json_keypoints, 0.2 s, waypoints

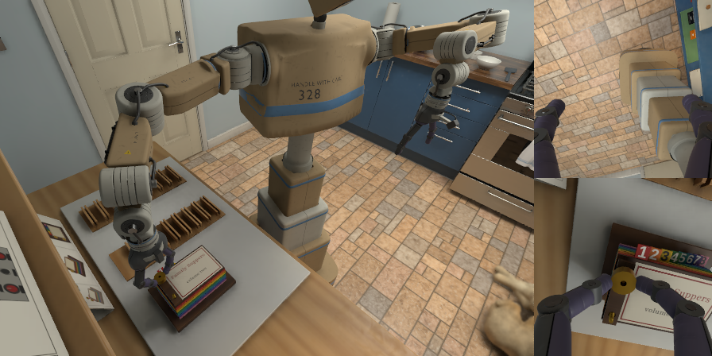R 326 -625 127, 0 0 -100, -51 86 0, 21, tips 0 -19 146, 0 19 146. L 322 218 266, -3 -1 -100, 0 -100 1, 126, tips 0 72 146, 0 -71 147. Base. Camera 759 -580 786, -65 37 -67, 47 88 4
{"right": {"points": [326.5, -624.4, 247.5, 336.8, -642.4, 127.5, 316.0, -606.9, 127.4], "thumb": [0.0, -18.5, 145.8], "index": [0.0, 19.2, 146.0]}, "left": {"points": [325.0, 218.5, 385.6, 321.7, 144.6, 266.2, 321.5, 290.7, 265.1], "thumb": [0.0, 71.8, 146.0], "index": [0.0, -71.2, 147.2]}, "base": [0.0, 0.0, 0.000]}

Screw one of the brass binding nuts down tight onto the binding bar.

{"right": {"points": [325.4, -625.0, 247.4, 325.5, -638.1, 127.4, 324.7, -611.8, 127.4], "thumb": [0.0, -8.5, 142.7], "index": [0.0, 3.7, 140.3]}, "left": {"points": [325.1, 218.1, 385.6, 321.8, 144.3, 266.1, 321.7, 290.4, 265.1], "thumb": [0.0, 72.1, 146.0], "index": [0.0, -71.1, 147.2]}, "base": [-0.1, -0.1, 0.000]}
